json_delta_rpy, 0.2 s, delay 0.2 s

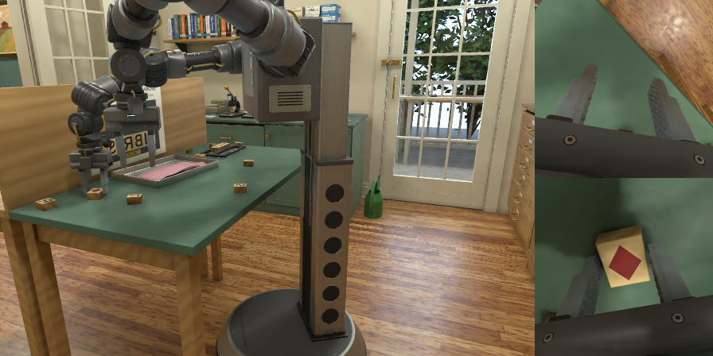R 619 -10 26, 0 0 -100, -99 17 0, 46. L 431 320 183, 0 0 -100, 100 1 0, 51. Base. Camera 288 1190 384, -17 -95 -28, -98 18 -1

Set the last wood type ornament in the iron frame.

{"right": {"position": {"x": -0.1, "y": -0.1, "z": 0.1}, "grip": 0.37}}
